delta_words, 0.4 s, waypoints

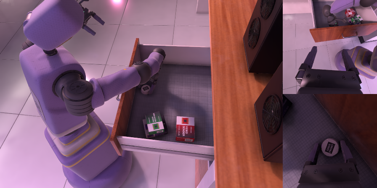R -59 816 600, -40 78 -48, -77 0 64, 56. L -256 572 781, 73 59 -35, -42 -1 -91, 68. Camera 1405, -8 82 57, 100 10 0

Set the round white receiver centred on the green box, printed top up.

R right 1 close 6 L right 0
